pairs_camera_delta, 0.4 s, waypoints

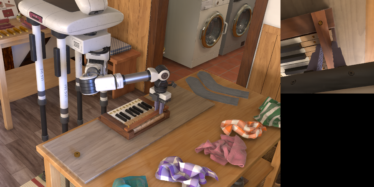R 98 88 1795, -4 86 52, 72 39 -58, 21. Base. Camera 1043, 7 -86 -50

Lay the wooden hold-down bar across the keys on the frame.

position x=-1 y=+10 z=+7 grip=-6 | base forward=+0 left=+0 turn_left=+0.0
